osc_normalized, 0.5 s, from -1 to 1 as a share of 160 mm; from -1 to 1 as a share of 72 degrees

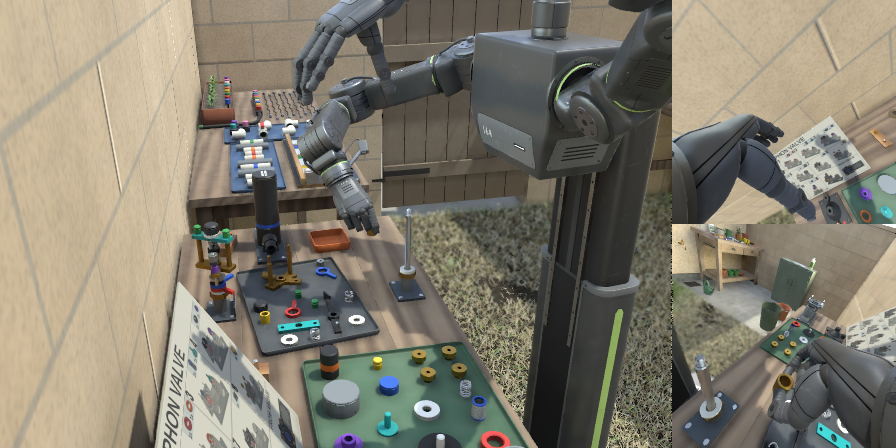R 376 -41 1020, -36 -1 -93, 0 100 0, 8, tips 15 24 91, 15 52 92, 5 38 53, -8 34 48, -18 34 44. L 543 341 1383, 0 0 -100, -100 0 0, 81, tips 13 10 103, 18 -89 104, 3 -90 105, -11 -90 102, -24 -88 86. Base. Camera 745 993 1522, -25 -88 -40, -96 28 -3

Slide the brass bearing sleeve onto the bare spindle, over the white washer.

[-0.402, -0.121, 0.141, 0.000, 0.000, 0.000, 1.00, 0.000, 0.000, 0.000, 0.000, 0.000, 0.000, 0.000, 0.000, 0.000, -0.006, 0.005, -0.005, -0.001, 0.006, -0.005, -0.001, -0.002, 0.001, 0.000, 0.000, 0.000, -1.00, 0.000, 0.000, 0.000, 0.000, 0.000, 0.000, 0.000, 0.000, 0.000, 0.000, 0.000, 0.000, 0.000, 0.000, 0.000, 0.000, 0.000, 0.000]
